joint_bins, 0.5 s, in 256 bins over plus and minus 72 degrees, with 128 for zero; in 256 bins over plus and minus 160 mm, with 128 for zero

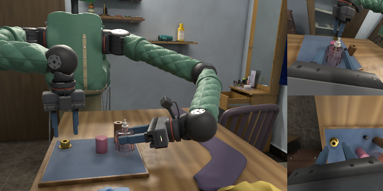R joints 88 26 -92 97 -93 87 -121, 781 14 62, 0 1 -100, -21 98 1, 44. L joints 70 44 -80 75 155 -79 85, 848 184 65, -34 -91 -22, -94 35 0, 55. Torso joints 575. Base. Camera 1465 103 324, -95 20 -22, 20 98 2

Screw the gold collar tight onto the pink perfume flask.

128 129 126 128 128 127 127 102 128 128 128 128 128 128 128 104 127 128 128 128
